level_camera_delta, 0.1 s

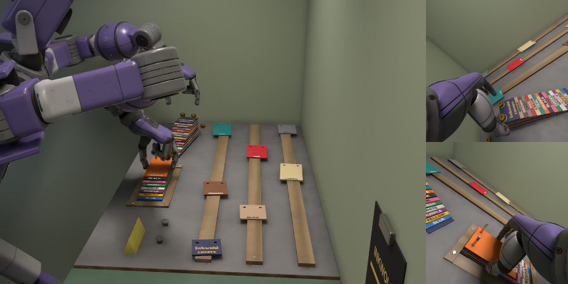R -138 519 1215, 1 100 1, 100 -1 -8, 36, tips 15 11 124, 14 79 125, 6 46 63, -10 44 55. L -93 436 1523, 0 100 0, -100 0 7, 49, tips 15 -3 125, 15 -90 126, 6 -43 74, -10 -40 66. Base. Camera 558, 0 35 94, 100 0 0

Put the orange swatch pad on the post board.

R500499500500500500501t500499500i500502500m500499501r500500500 L500500500500500500501t500500500i500500500m500500499r500500499 B500500500
